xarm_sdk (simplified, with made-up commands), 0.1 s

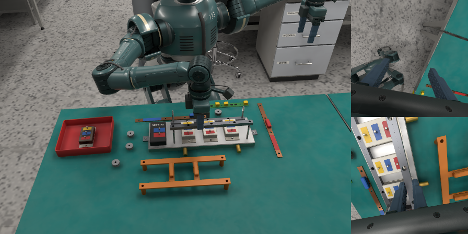R 483 -224 104, 0 1 -100, 89 -45 0, 13. L 362 339 207, 0 -3 -100, 92 -38 1, 80. Base. Camera 1084 -616 780, -66 34 -67, 49 87 -4
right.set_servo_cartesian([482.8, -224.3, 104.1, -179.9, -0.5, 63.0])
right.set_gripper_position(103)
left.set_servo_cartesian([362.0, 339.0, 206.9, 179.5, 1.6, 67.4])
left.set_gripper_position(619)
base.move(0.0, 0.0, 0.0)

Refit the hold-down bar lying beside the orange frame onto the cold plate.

right.set_servo_cartesian([482.8, -224.3, 98.9, -179.9, -0.6, 63.0])
right.set_gripper_position(48)
left.set_servo_cartesian([361.7, 339.2, 207.0, 179.4, 1.6, 67.4])
base.move(0.0, -0.1, 0.0)
